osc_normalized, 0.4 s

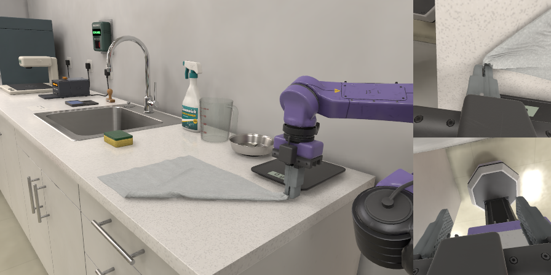R 353 63 1061, 0 0 -100, 0 -100 0, 94. L 149 467 930, 0 0 -100, 0 100 0, 2. Camera -431 117 1238, 64 71 -28, 75 -66 3

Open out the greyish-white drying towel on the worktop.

[0.000, 0.000, 0.000, 0.000, 0.000, 0.000, -1.00, 0.000, 0.000, 0.000, 0.000, 0.000, 0.000, 0.10]
